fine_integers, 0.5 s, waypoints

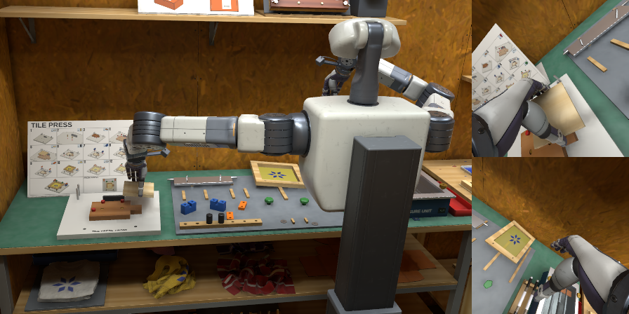R 612 -125 405, 0 0 -100, 100 0 0, 96, tips 15 -12 123, 21 106 124, 4 106 125, -13 107 122, -28 104 102. L 572 586 98, 1 2 -100, -100 0 -1, 96, tips 14 14 122, 21 -106 124, 4 -106 125, -12 -106 121, -27 -99 105. Base. Camera -1133 538 869, 92 -16 -36, -16 -99 4
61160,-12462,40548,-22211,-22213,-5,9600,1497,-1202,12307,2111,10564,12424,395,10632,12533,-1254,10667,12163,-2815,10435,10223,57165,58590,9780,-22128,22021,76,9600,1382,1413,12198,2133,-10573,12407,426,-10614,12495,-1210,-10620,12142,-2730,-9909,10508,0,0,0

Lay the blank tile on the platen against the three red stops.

61162,-12489,40538,-22213,-22214,0,9600,1492,-1200,12307,2112,10562,12425,393,10631,12533,-1256,10666,12164,-2816,10434,10224,51595,67750,6952,-22128,22021,76,9001,1249,-889,12496,2085,-8902,12793,407,-9850,12554,-1208,-9915,12291,-2757,-10058,10478,2,10,-3
